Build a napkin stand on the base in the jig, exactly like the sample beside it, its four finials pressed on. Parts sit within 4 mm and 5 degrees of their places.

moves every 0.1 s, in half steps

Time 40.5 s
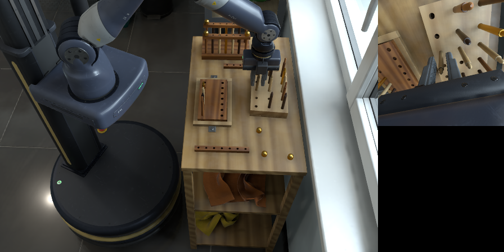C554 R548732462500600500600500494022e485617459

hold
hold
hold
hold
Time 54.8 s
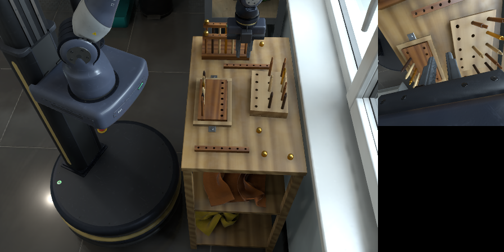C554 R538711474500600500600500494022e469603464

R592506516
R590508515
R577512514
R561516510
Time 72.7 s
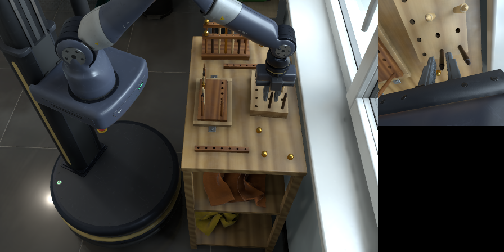C554 R556730443499600500600500494022e488622449

R498510499
hold
hold
R498498499500500500478
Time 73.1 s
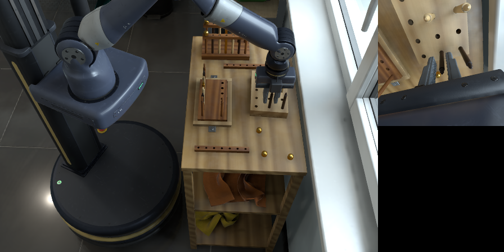C554 R556731443500600500600500494022e489622449

hold
hold
hold
hold
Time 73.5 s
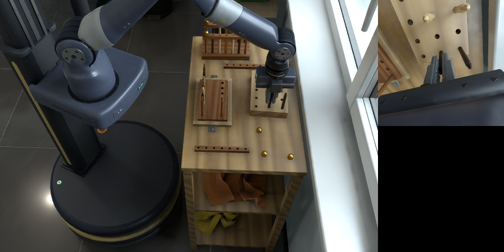C554 R556731443500600500600500494008e489622449

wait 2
R498494499
R498486499
R498462499
R491444500
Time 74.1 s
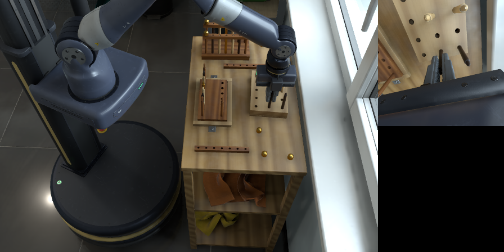C554 R556728443500600500600500494008e488621449

R462458500
R432484500
R414496500
R410498500
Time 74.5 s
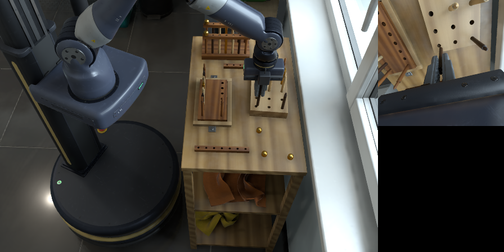C554 R544723443500600500600500494008e479611450

R410498500
R412498499
R419498500
R429498501
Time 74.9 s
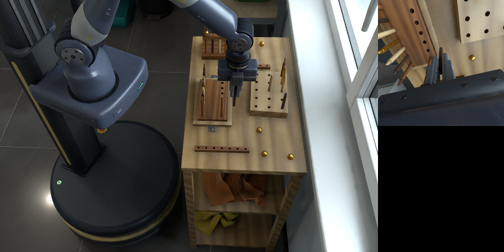C554 R525723443500600500600500494008e469602450

R449498501
R467498500
R483498499
hold
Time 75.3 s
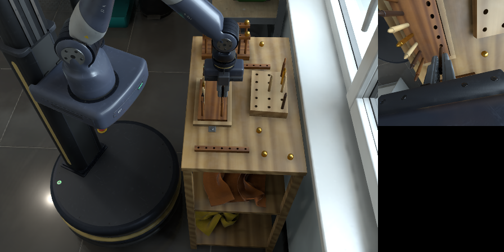C554 R517723443500600500600500494008e464599450

R498500499
hold
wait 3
R500500500
hold
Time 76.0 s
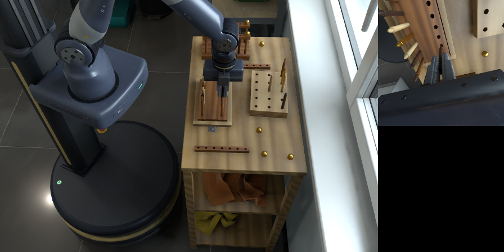C554 R518723443500600500600500494008e465600450

hold
hold
R498516499
R498532499
R498532499
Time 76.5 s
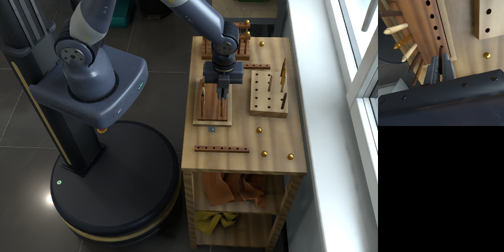C554 R518726443499600500600501494008e467601450

R498522499
R498510499
R498504499
hold
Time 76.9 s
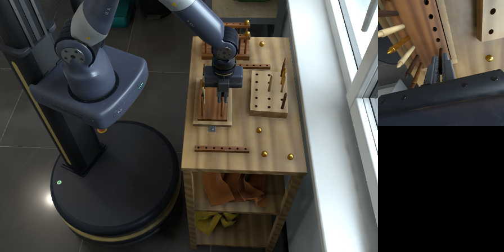C554 R518730443500600500600500494008e469603449

hold
hold
R498510499
R498518499501500498514
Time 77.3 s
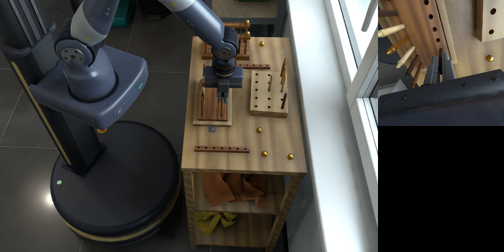C554 R518730443500600500600500494008e470603449

R498514499
hold
hold
hold
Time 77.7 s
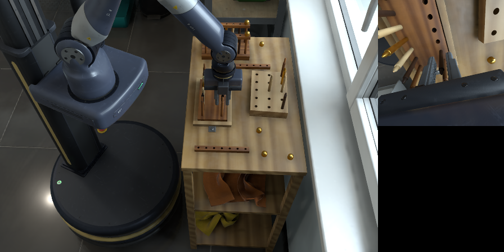C554 R518732443500600500600500494022e471604449

R498494499
R498484499
R498464499
R500444500
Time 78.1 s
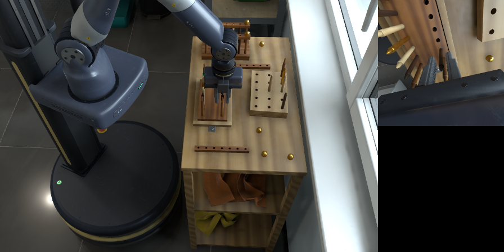C554 R518729443500600500600500494022e468602449

R502426501
R509418504
R536430517
R566456528
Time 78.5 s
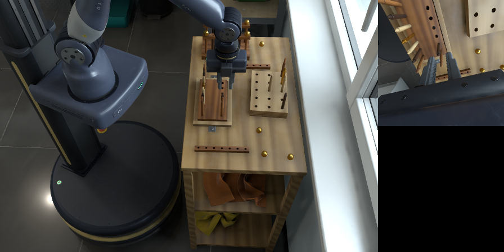C554 R521713445501600500600499494022e460597451

R584486537
R592508540
R594520541
R592520540500500500500
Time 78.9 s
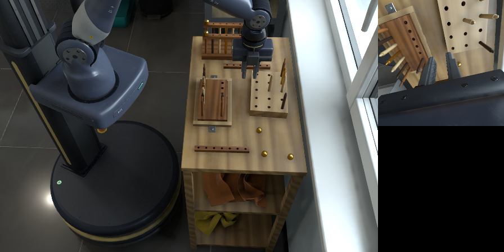C554 R541713453500600500600500494022e473605455

R581516535
R568514529
R547510522
R531506514
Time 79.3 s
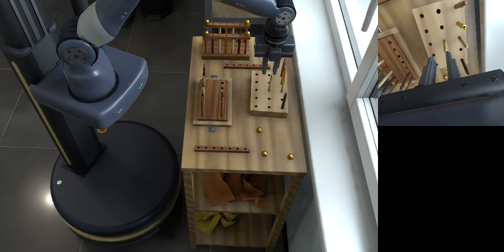C554 R556716460499600500600501494022e484616458

R515500507
hold
hold
hold
hold
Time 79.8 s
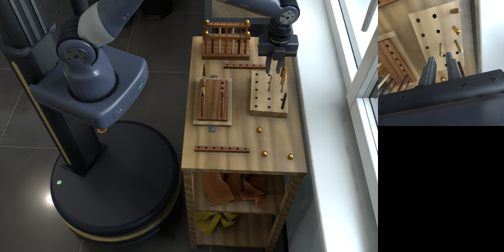C554 R558717461500600500600500494022e485617459

R497520497
R497544497
R497558497
R498556499
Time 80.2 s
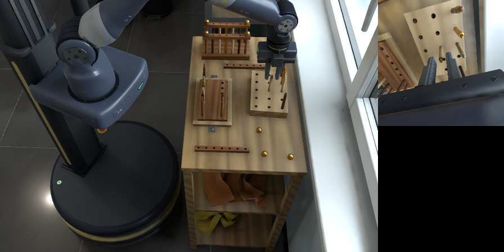C554 R558725460500600500600500494022e488620458

R496542498
R496524498
R498510499
hold
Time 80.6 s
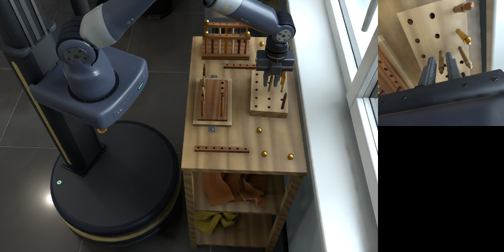C554 R558732460500600500600500494022e490624459

hold
R496496498500500500478
hold
R498498499
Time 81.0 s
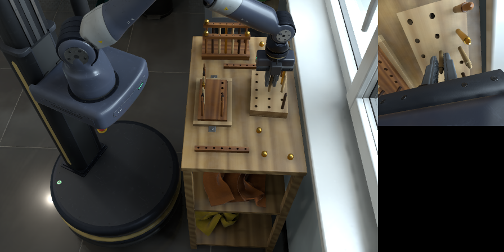C554 R558731460500600500600500494009e490624459

hold
hold
R498494499
R498486499
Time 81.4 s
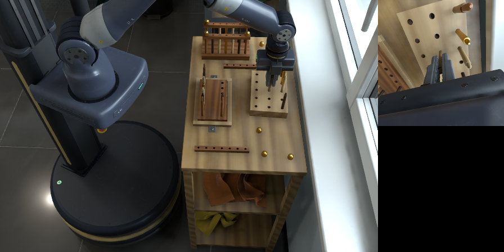C554 R558731460500600500600500494008e490624459

R498464499
R492446498
R461458489
R428484480
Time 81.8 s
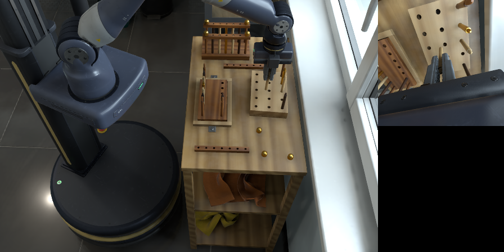C554 R553723459500600500600500494008e485618458

R409496474
R404498474
R404498474
R407498473
